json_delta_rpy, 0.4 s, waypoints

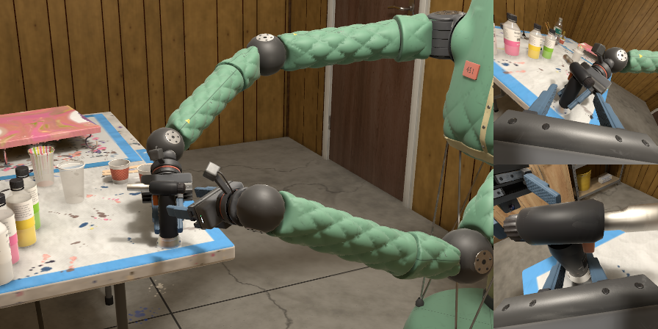R 1040 58 41, 23 76 -61, 96 -29 0, 38. L 1016 117 118, 37 -90 -22, -89 -41 19, 70. Camera 1387 1270 629, -38 -86 -34, -92 40 0

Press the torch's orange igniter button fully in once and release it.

{"right": {"position": {"x": -0.5, "y": 0.5, "z": -0.4}, "rotation": {"roll": 0.1, "pitch": 0.0, "yaw": 0.0}, "grip": 0.00}, "left": {"position": {"x": 22.7, "y": -19.8, "z": -10.0}, "rotation": {"roll": 10.6, "pitch": -6.2, "yaw": -23.5}}}
